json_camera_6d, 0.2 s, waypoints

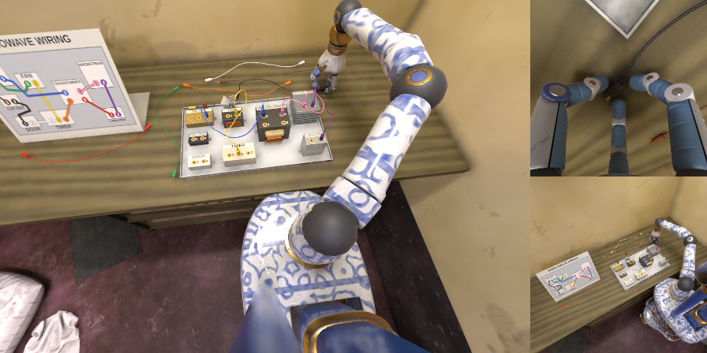R 232 -353 803, 0 40 91, -29 -87 39, 28, tips 0 -22 147, 20 11 147, -19 11 147. Base. Head -7 66. Camera 1455, 0 -41 -91
{"arm": {"position": [0.232, -0.353, 0.803], "rotation": [-0.956, 0.269, -0.118, -0.293, -0.874, 0.387], "gripper": 0.028, "thumb": [0.000, -0.022, 0.147], "index": [0.020, 0.011, 0.147], "middle": [-0.019, 0.011, 0.147]}, "base": [0.000, 0.000, 0.000], "head": [-0.120, 1.149]}

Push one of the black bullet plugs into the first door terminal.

{"arm": {"position": [0.232, -0.353, 0.803], "rotation": [-0.956, 0.269, -0.118, -0.293, -0.874, 0.386], "gripper": 0.026, "thumb": [0.000, -0.020, 0.147], "index": [0.017, 0.010, 0.147], "middle": [-0.016, 0.010, 0.147]}, "base": [0.000, 0.001, 0.000], "head": [-0.120, 1.142]}
